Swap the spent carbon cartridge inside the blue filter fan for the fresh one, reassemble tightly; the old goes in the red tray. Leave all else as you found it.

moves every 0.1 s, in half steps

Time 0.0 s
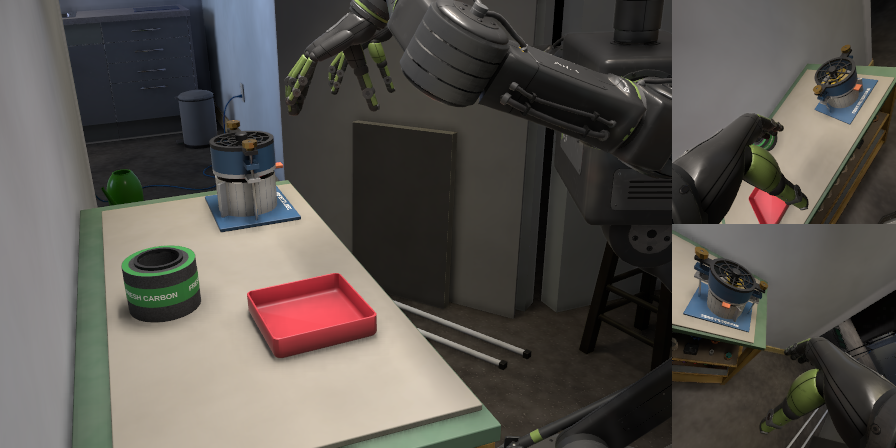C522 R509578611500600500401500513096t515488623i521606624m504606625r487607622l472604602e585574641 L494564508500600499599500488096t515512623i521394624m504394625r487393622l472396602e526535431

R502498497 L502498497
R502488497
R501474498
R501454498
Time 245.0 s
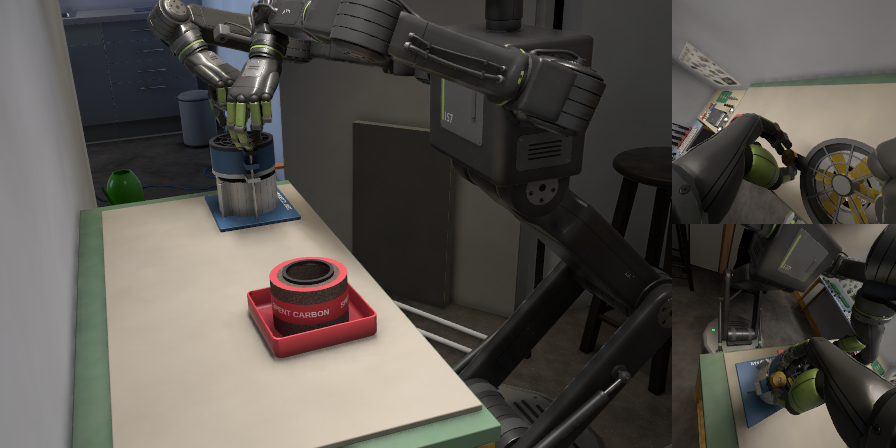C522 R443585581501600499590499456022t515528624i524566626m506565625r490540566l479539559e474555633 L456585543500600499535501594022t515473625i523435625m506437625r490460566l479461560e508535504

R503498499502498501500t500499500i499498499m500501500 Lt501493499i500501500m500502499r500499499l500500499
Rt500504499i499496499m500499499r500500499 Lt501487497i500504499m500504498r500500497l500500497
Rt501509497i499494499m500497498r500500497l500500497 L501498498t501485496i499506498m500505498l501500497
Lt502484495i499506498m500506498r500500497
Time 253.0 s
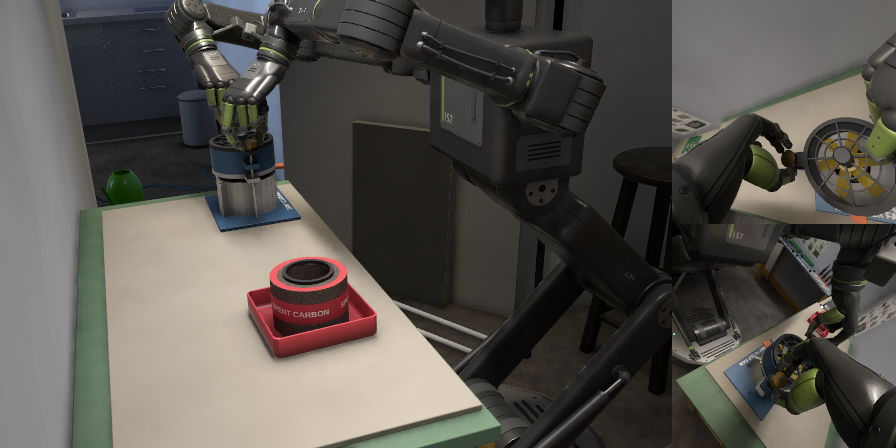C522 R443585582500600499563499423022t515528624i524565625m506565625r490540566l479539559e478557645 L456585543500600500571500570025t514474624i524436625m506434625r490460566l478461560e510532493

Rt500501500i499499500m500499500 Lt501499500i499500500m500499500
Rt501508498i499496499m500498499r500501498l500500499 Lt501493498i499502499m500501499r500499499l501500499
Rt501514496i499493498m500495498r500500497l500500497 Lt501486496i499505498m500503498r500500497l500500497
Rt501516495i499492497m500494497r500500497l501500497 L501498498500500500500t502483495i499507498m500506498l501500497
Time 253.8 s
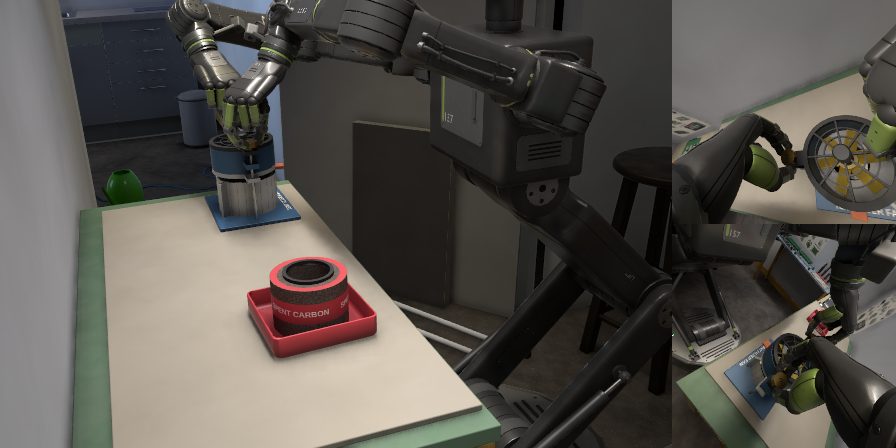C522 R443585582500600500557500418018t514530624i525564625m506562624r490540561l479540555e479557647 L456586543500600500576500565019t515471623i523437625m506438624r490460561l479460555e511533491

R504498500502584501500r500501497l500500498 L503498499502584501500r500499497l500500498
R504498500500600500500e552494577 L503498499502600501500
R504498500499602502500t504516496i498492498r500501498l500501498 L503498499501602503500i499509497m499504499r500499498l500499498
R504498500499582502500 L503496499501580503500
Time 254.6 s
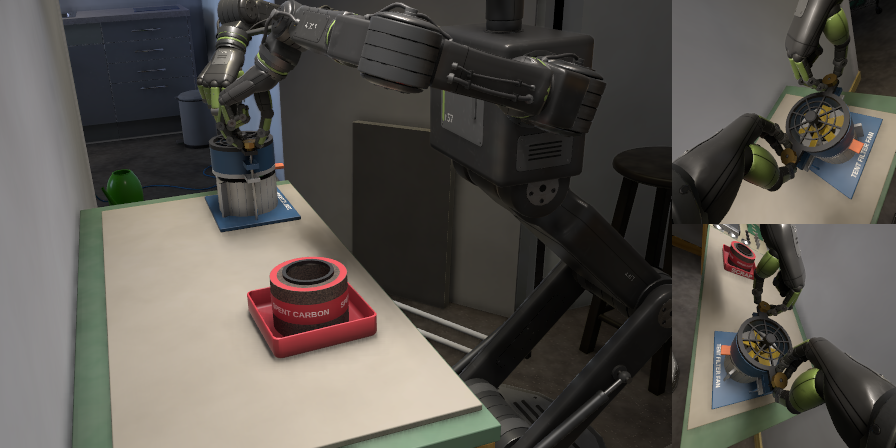C522 R443585582500600499467499406018t513530624i524563625m507563624r490542556l478542551e491555665 L456586543500600500597500476018t516471623i524436625m505438624r490459557l478459551e516540469

Rt506516495i498492498m499493498r500502499 Lr500499499
hold
R504498498
Ri499491497
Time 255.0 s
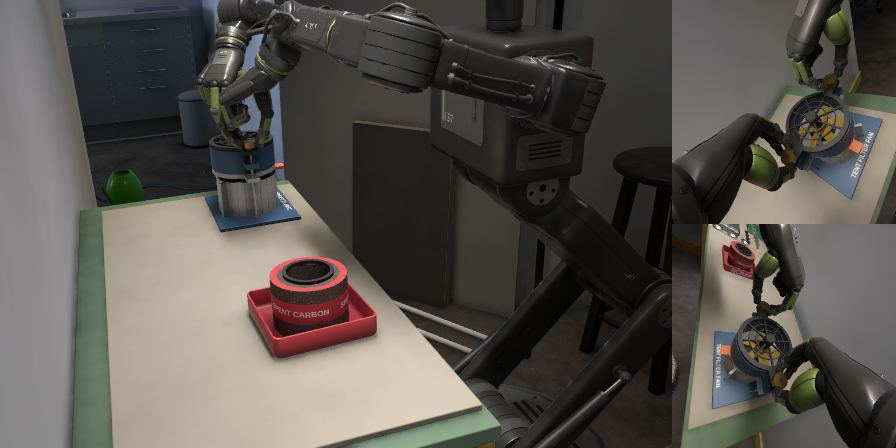C522 R443585582500600499467499406018t514530624i524564626m506562625r490543556l478542551e491555665 L456586543500600500597500476018t516471623i524436625m505438624r490458556l478459551e516540469

L504498500
hold
hold
R504498498500516500500 L503496499500516500500
R503498499502536501500 L503498499500536500500
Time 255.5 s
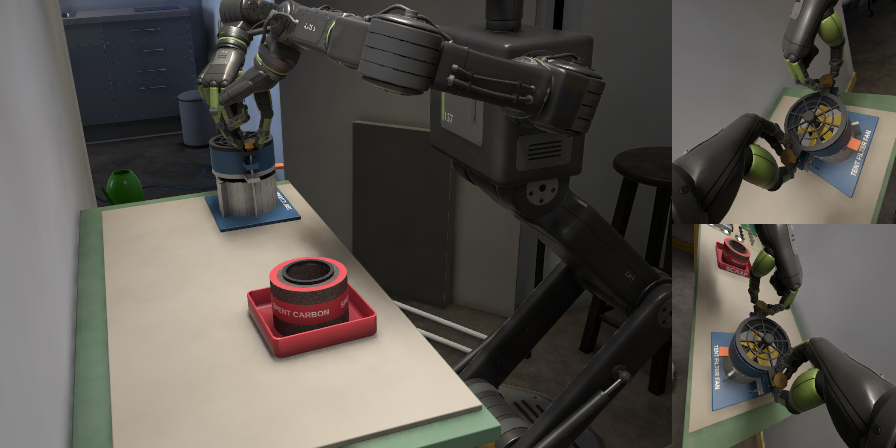C522 R443585582500600499460499408018t514530624i524563625m506562625r490543556l478542551e492555665 L456586543500600499595500468018t515470623i524437625m505438624r490458556l478459551e516540469

R503498499502562501500 L503498499500560500500
R503498499502582501500e509480505 L503498499500580500500
R504498500500592500500 L503498499502590501500t500487497m501505498r499499499
R504498498500592500500 L503498499502592501500
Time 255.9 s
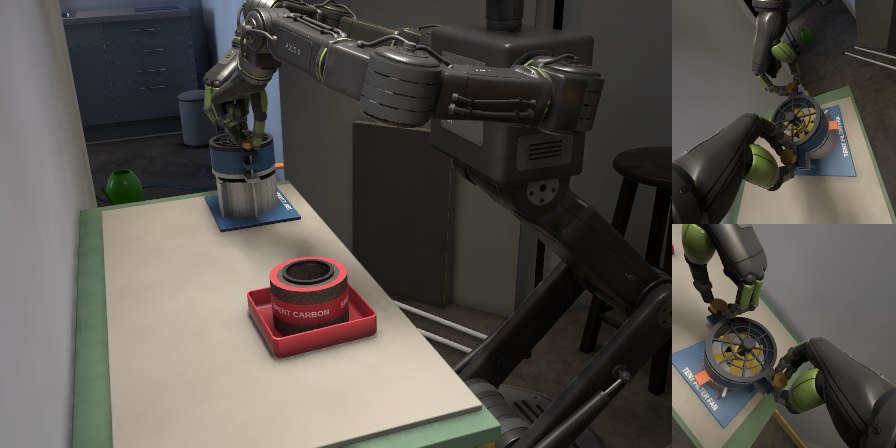C522 R443585582500600499415500447018t514530624i524564625m506562625r490543556l478542551e493552666 L456586543501600500562500421018t515470624i524437625m506438624r490457556l478458551e516549465

R504498498502596501500 L503498499499596502500
R504498498502600501500e464462444 L504498500499600502500
R504496498502600501500 L504498500502598501500
R504496498502576501500 L504498500502576501500
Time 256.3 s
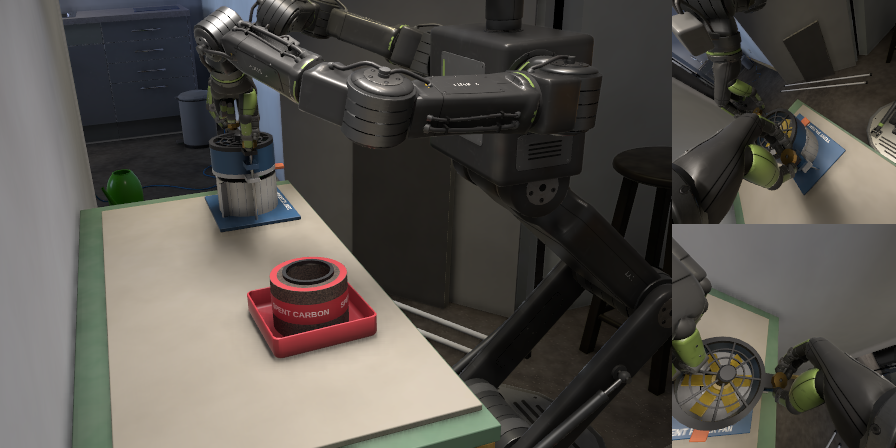C522 R443585582500600499401500513018t513530624i524563625m506562625r490543556l478542551e486545656 L456586544501600500497500400018t516471624i524437625m506439624r490457556l478458551e509558475

R504496498502548501500t507517495 L507498500501548503500
R503496499502524501500 L507498500499524502500t497486496m500503498
Rt510517495
hold
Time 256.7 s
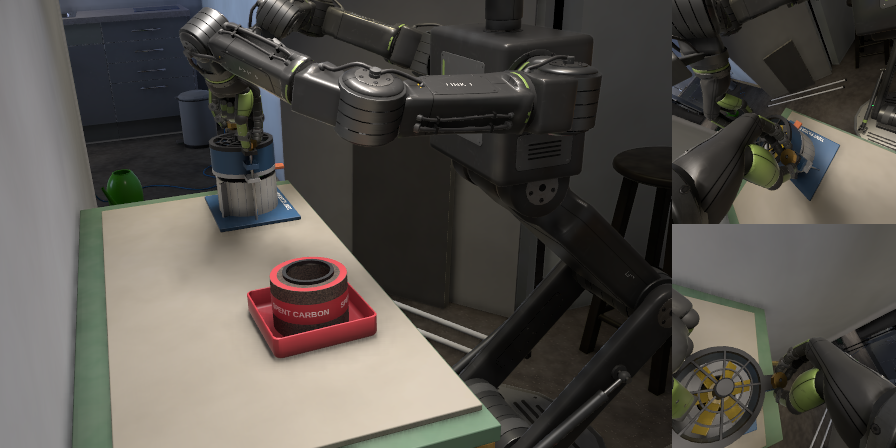C522 R443585582500600500404500528017t512530624i525563625m506561625r490543556l478542551e484543651 L456586544500600500481501402018t516471624i524437625m506438624r490457556l478458551e507558480

hold
Rt508512497i498494498m500496498 Lt498490498i499506499m500503499
Rt502503500i499498500m500499500 Lt500497500i500502500m500501500
Rt500499500i500501500m500501500 Lt500501500i500499500m500499500
Rt500497500i500503500m500503500 Lt500503500i500496500m500497500
Rt501495500i500505500m500507500 Lt500503500i500495500m500496500
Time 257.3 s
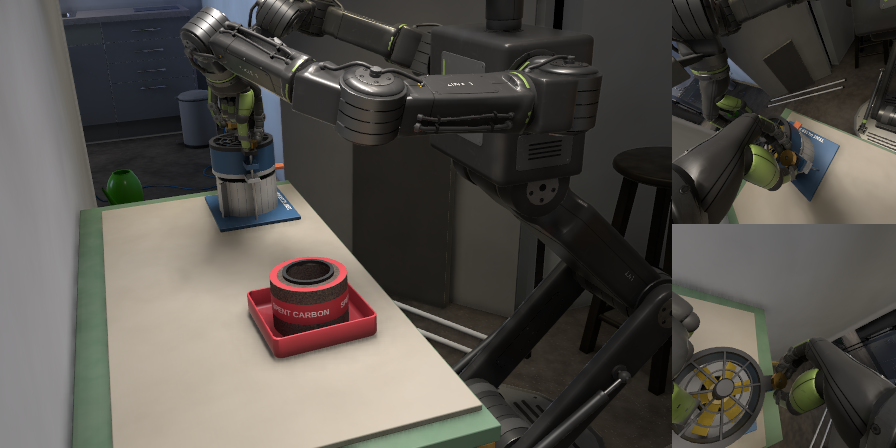C522 R443585582500600500404500528022t511527624i524565625m506564625r490543556l478542551e484543650 L456586544500600500481500402024t516474625i524435625m506436624r490457556l478458551e507558480

Rt503495500i500505500m500508500r500499502l500500503
Rt503497500m500505500r500498506l500499504 Li500498500m500498500r500501501l500501501
Rt502499500i499501500r500498504l501498506 Li500498500m500498501r500501502l500501504
Rr500498506 Lm501498501r500502506l500501503
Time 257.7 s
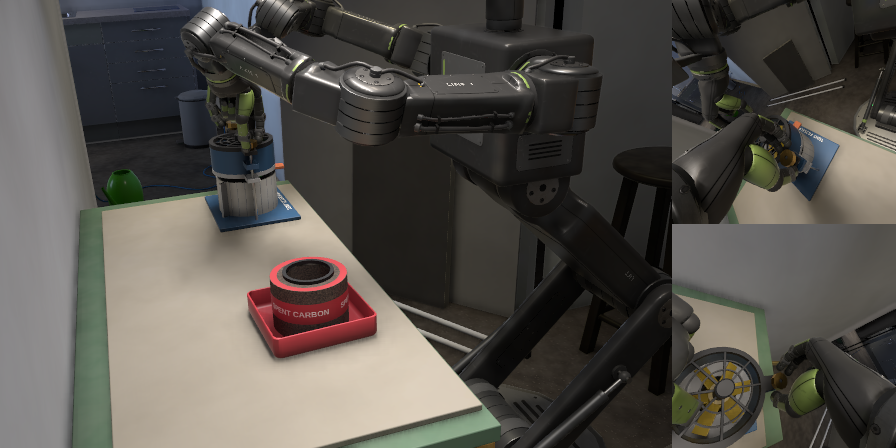C522 R443585582500600500404500528031t514523624i524569625m506570625r490541561l478540556e484543650 L456586544500600500481500402029t516475625i524431625m506433625r490458558l478460553e507558480

Rt501500500r500499505l500500502 Lt499501500m501498501r500501504l501501505
R503498499500496500500l500500502 L503498499500496500500r501502504l501501504
R504498498500484500500m501500500r500500502 L504498498500482500500m500499500r501502503l501501504
R504498498500464500500e516506528 L504498498500464500500r500501503
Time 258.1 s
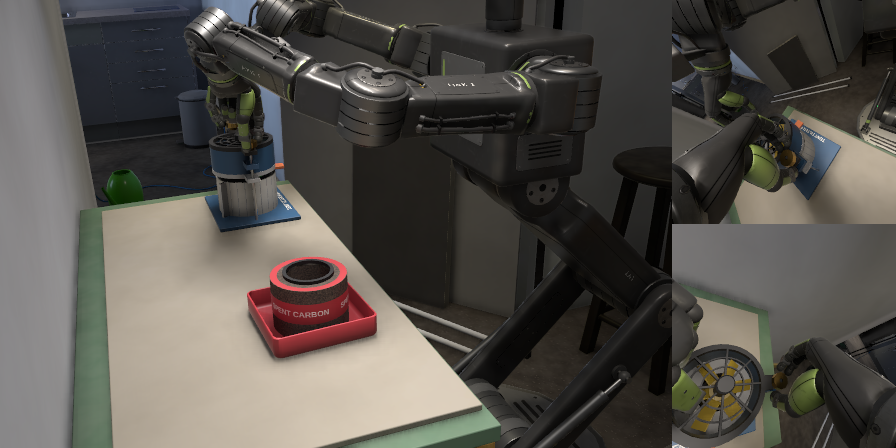C522 R443585582500600500402500520031t515523624i523569625m506570625r490540565l478540559e484544651 L456586544500600500490500400030t515476625i524431625m506431625r491461563l479461559e507558479

R503498499498434499500 L502498497500434500500m500499500
R503498499498410499500l501499501 L501496498500410500500
R502498501500402500500 L503496499500404500500r500499501e535462444
R500496500499404502500 L503496499500404500500
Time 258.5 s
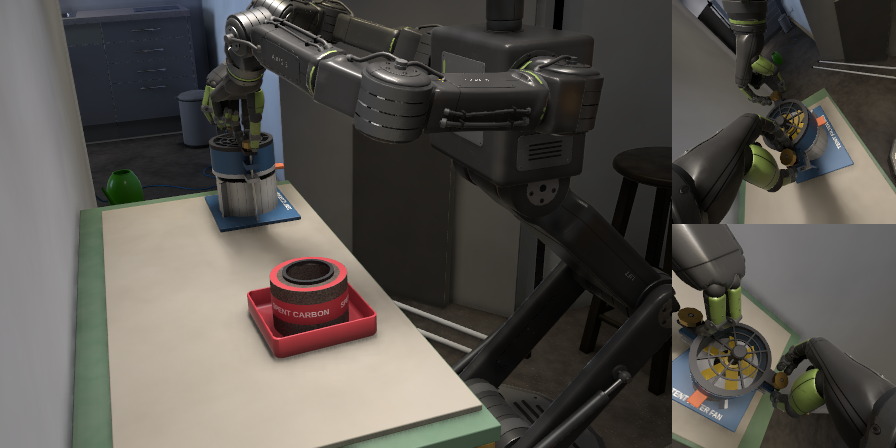C522 R443585582500600501410501457031t515523624i523569625m507570625r490540566l479539560e491549663 L456586544500600499551499414031t515476625i524431625m506430625r490460565l479461559e513555467

R501496498497406501500 L504496498503406499500r500499501
R501498498498406499500e508520514 L504498498503406499500
R501498498498404499500 L503498499501406498500r500500501
R501498498497406501500 L503498499501406498500
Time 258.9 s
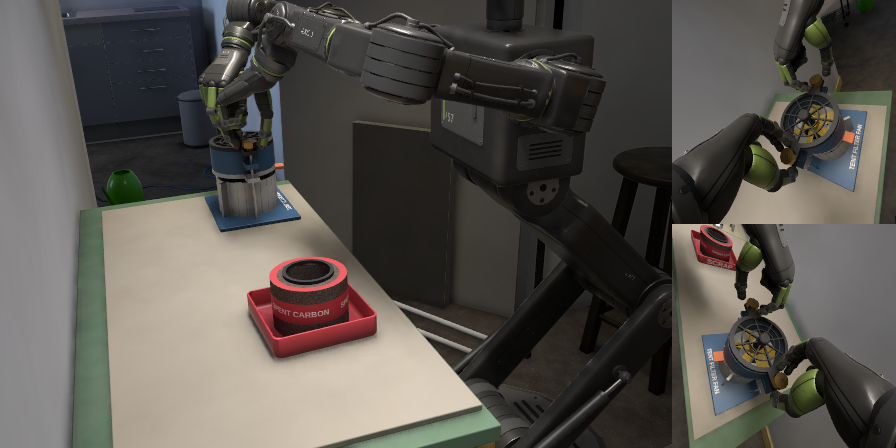C522 R443585582501600500459500409031t515523624i523569625m507570625r490540566l479539560e492554666 L456586543500600500594499467031t515476625i524431625m507430625r490460566l479461559e516543467

R501498498497404501500 L503498499500402500500
R501498498499400502500e460508453 L503498499500400500500
R504498498499410502500t500504500i500495500m500495500 L503496499500412500500t500494500i500505500m500505500
R505498496499436502500 L504496498500436500500
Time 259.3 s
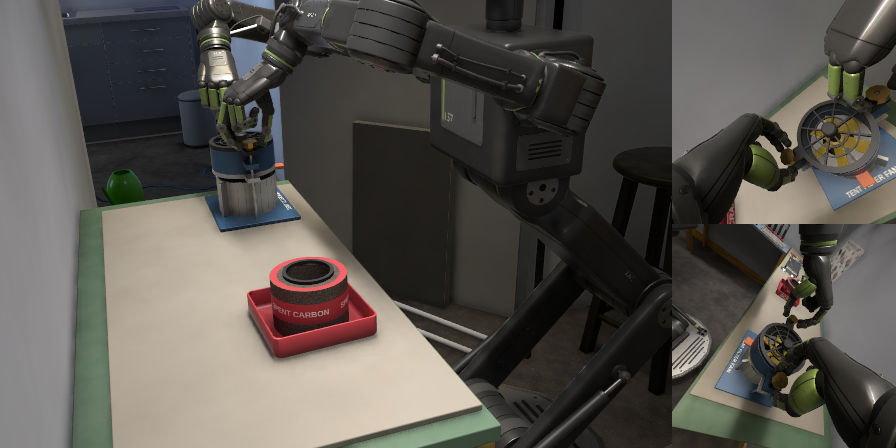C522 R443585582500600499523499403026t515525624i524567625m507567625r490540566l479539560e485556657 L456586543500600500595500532025t515473625i524433625m507433625r490460566l479461559e513535480

R504496498500462500500t500504500i500495500m500495500 L504498498500462500500t500494500i500505500m500505500
Rt500503500i500496500m500496500 Lt500498499i500501500m499500500
Rt500503500i500499500 Lt501488496i499505498m500504498r500500499l500500499
Rt500504499i500497499 Lt503478493i498510497m500508497r500500497l501500497
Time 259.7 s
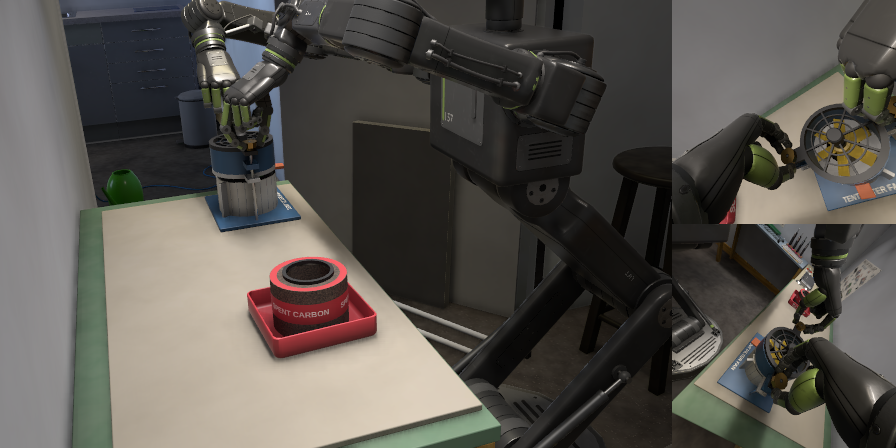C522 R443585582500600499534499406021t515527624i524564626m507564625r490540566l479539560e483557654 L456586543500600500590501543019t514470624i524435625m506436624r490460565l479461559e512534484

R503498499t501514496i499492497m499494497r500500498l500500498 Lt503473489i498514495m500511495
Rt503524492i498487496m499489495r500500497l500500497 Lt504474490r500500497l501499497
R501498498500508500500t503526490i498486495m499488494r500500497l501500497 L501496498500508500500t504474490i498515495m499511495r500500497
R501496498500522500500t504526490i498486495m500488495r500500497l501501497 L501496498500522500500m499511496r500500497l500500498
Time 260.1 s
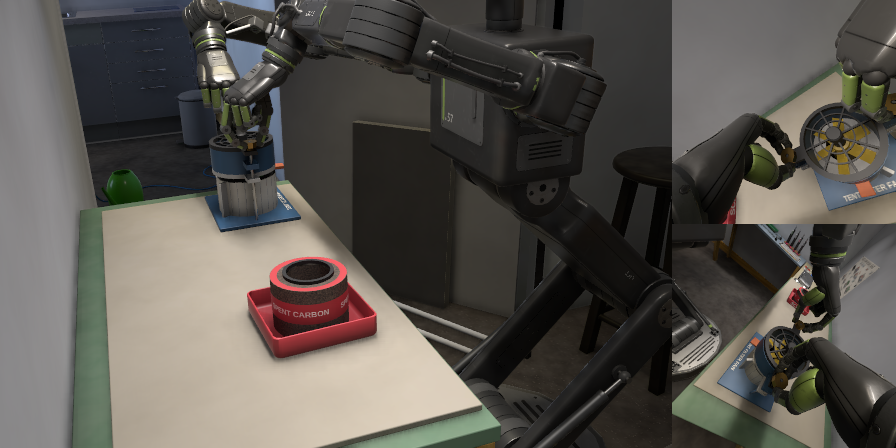C522 R443586582501600499530499405017t514530624i524563625m506562624r490540563l479539557e483557654 L456586543500600499592500539017t514469624i524436625m506438624r490460561l479460555e512534483

R503496499502540501500i498486495r500500497e522492529 L503496499500540500500r500500497l500500498e509506468
R503496499502556501500m499488495r500500497l500500498 L503498499502554501500m500509496r500500497l500500498
R503496499500558500500r500500497l500500498 L502498501502558501500
R501496498499548502500 L502496501500548500500t500474490r500499498l500499498
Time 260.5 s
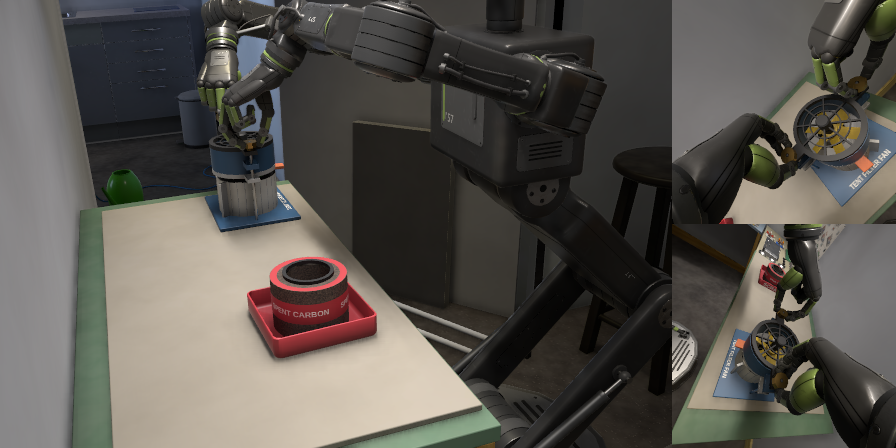C522 R443585582500600500493500400016t510531623i525562625m506562625r490540559l479540554e488556661 L456586543500600500600500502017t519469624i524435625m506439623r490460558l479460553e514537475

R503496499499532502500t510526491r500501498l500501498 L502496501500532500500
R504496498500514500500 L502496501502516501500
R504496498500504500500 Lt497474490m500507497r499499499l500499499
Rt512526490i496486495r499501499l500501499
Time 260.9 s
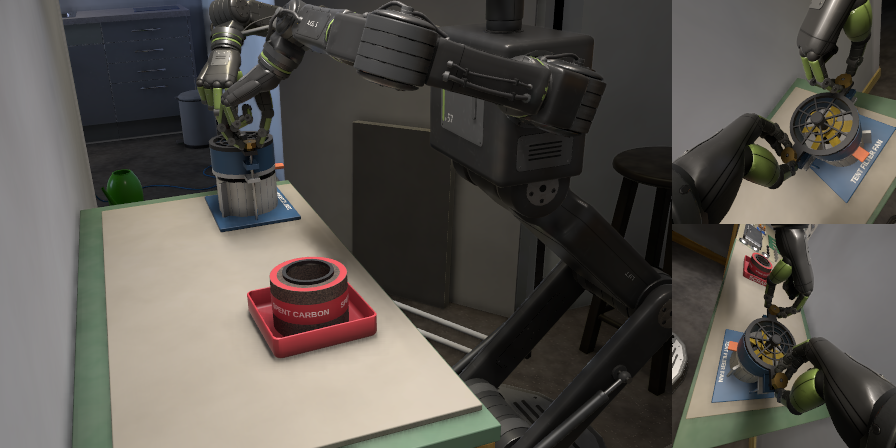C522 R443585582500600499482499402015t510531623i525562625m505561624r491541558l479541552e490555663 L456586543500600500600500492017t519469624i524435625m506439624r490459557l478459551e515539471

hold
Rt507513497i498493498m500494498 Lt498486496i499508498m500504499
Rt499500500i501500500m500499500r501499501l500499501 Lt501500500i500501500m501500500
Rt500498500i501502500m500502500 Lt500502500i500498500m500498500r501500500
Rt500497500i501504500m500504500 L503498502t500504500i500496500m500496500
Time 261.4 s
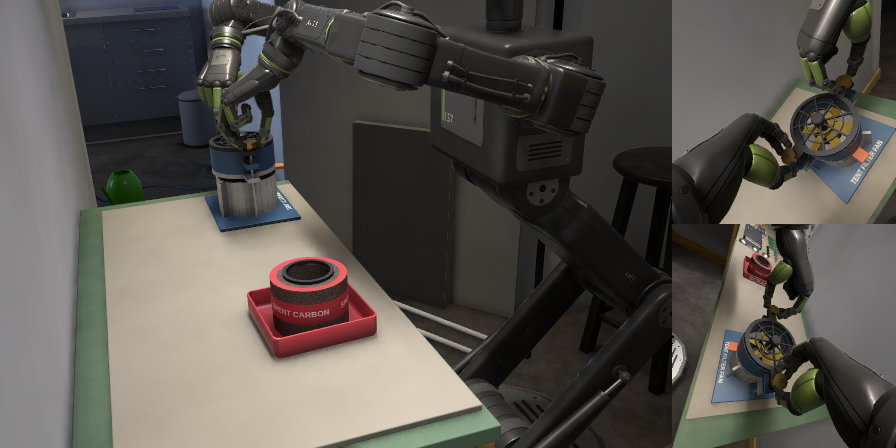C522 R443585582500600499483499402020t509528624i525563625m505563625r491540558l478540552e490555663 L456586543500600500600500492021t519472624i524434625m506437624r490459557l478458551e515539471

Rt503495500i500507500m500507500r500500502l500500502 Lt499503500i500495500m500496500
Rt505495500i499505500r499500503l501499504 Li500498500
Rt505497500m501504500r499499503l500500503 Lm500498500
Ri499501500r500500502l500500503
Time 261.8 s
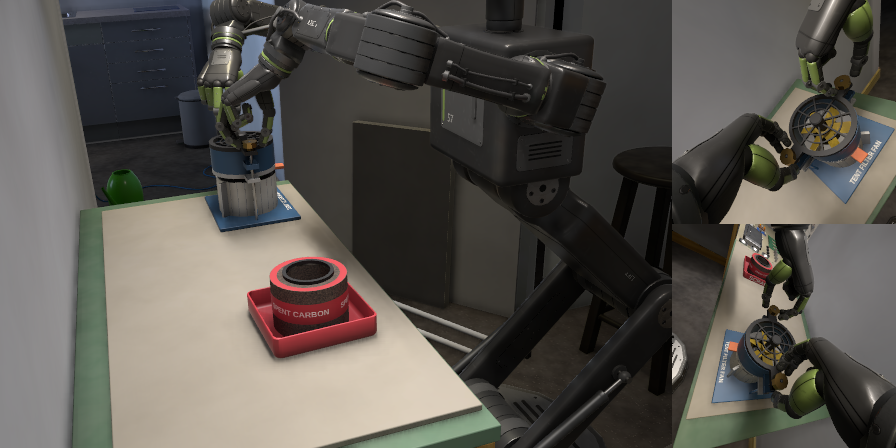C522 R443585582500600499483499402031t514523624i524569625m506570625r490540561l478540556e490555663 L456586543500600500600500492027t519474624i524431625m506433624r491459557l478458551e515539472

Rt501501500r500500502l500500502
Rr500500502 Lt499502500m500499500r499500503l501502503
R503498499500492500500r500500502l500500502 L501498498500490500500t497502500m501498501r499501504l500502505
R503498499500478500500r500500502 L501498498500476500500r500501507l500502505e495484520
R501498498500472500500r500500502 L503498499500472500500l500500502
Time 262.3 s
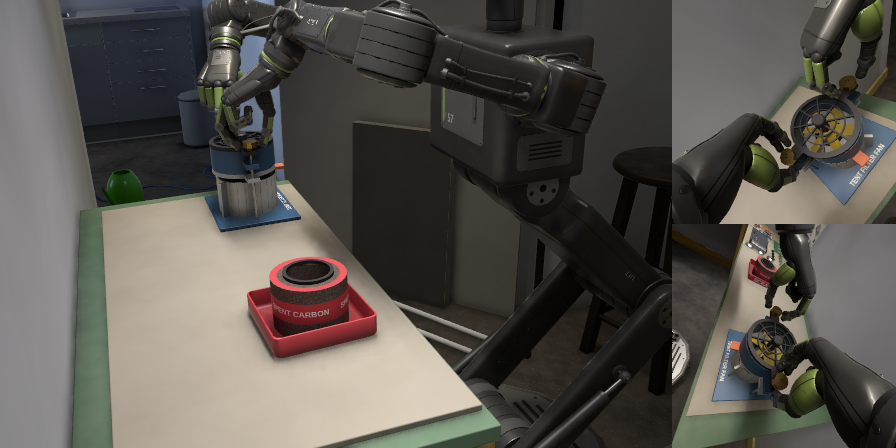C522 R443585582500600499490499401031t514524624i524569625m506570625r490540564l478540559e489556662 L456586543500600500600500500030t516476624i524431625m506431625r490460561l478461555e515538473

R501498498500480500500r500500502l501499501 L503498499500480500500t499500500m500499500r500500504l500500502
R503498499500482500500t501503500i499496500m500496500 L504498498500482500500t499495500i500505500m500505500r500500503l501500504
R504496498500474500500 L504496498500474500500m500505500
R504496498500474500500i500496500m500496500 L503496499500474500500t499495500i500505500
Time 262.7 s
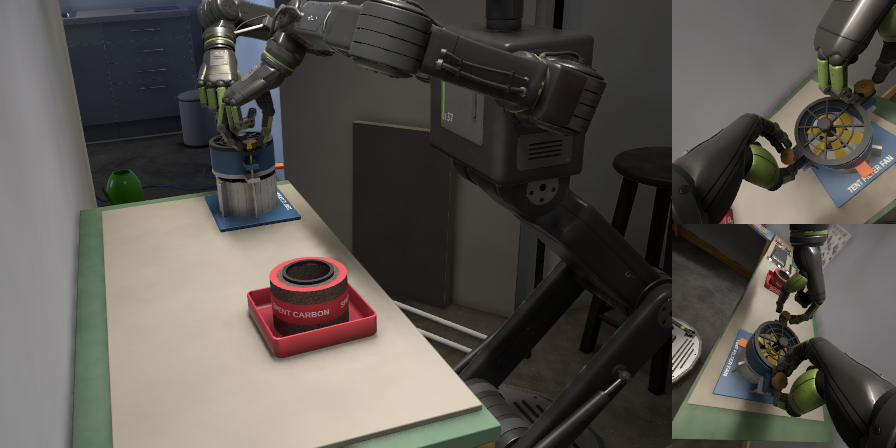C522 R443585582500600499507499400025t515526624i523566625m506567625r490540566l479539560e487556659 L456586543500600500599500517023t515472624i524434626m506435625r490460566l479461559e514536477

R503498499500486500500t500502500i500496500m500496500 L503498499t500495500i500501500m500505500
R503498499t500498500i500496500m500496500 Lt501500500
Ri500501500m500496500 Lt501494498i499504499m500502499
R503498499502508501500t500503499i500498499m500499499 L503498499500508500500t502483494i499510497m499507496r500500497l500500498
